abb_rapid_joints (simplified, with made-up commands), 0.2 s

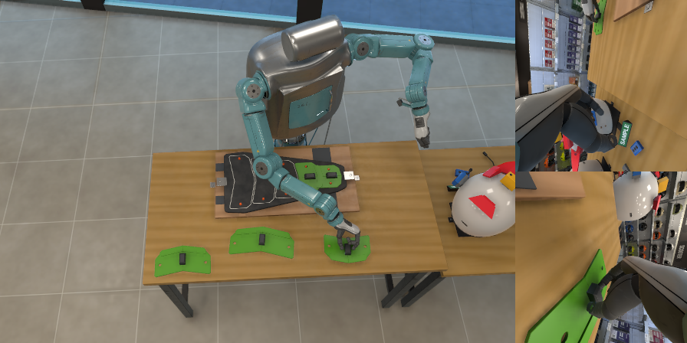R joints 52 11 -37 63 29 -46 -47, 688 -130 870, 53 -29 -80, 47 88 0, 17, tips 15 24 125, 16 70 125, 6 44 74. L joints 39 73 -34 129 45 -71 -1, 470 368 1003, 26 51 -82, -79 61 12, 29, tips 15 -16 124, 15 -77 125, 6 -43 74. Torso joints 324. Base. Camera 1078 -681 2601, -44 20 -88, 45 89 -2
T_ROB_R: MoveAbsJ [51.6,11.2,-37.3,62.9,29.3,-46.2,-47.0], v10, fine, tool0;
T_ROB_R: g_MoveTo 17.2;
T_ROB_R: Set_thumb [15.3,24.5,124.6];
T_ROB_R: Set_index [15.7,69.5,125.3];
T_ROB_R: Set_middle [6.0,43.9,74.2];
T_ROB_L: MoveAbsJ [38.6,73.0,-33.5,128.5,44.8,-71.1,-1.2], v10, fine, tool0;
T_ROB_L: g_MoveTo 28.8;
T_ROB_L: Set_thumb [14.9,-16.4,124.0];
T_ROB_L: Set_index [15.5,-77.2,125.2];
T_ROB_L: Set_middle [5.8,-43.2,74.3];
Set_torso [323.7];
Set_base [0.0,0.0,0.0];

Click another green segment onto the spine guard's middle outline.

T_ROB_R: MoveAbsJ [51.6,11.1,-37.3,62.7,29.3,-46.2,-47.0], v10, fine, tool0;
T_ROB_R: g_MoveTo 11.1;
T_ROB_R: Set_thumb [15.3,29.5,124.6];
T_ROB_R: Set_index [15.7,65.5,125.3];
T_ROB_R: Set_middle [6.0,44.0,74.3];
T_ROB_L: g_MoveTo 28.3;
T_ROB_L: Set_thumb [15.0,-16.5,124.0];
T_ROB_L: Set_index [15.5,-76.5,125.2];
T_ROB_L: Set_middle [5.8,-43.3,73.7];
Set_base [0.0,-0.1,0.0];
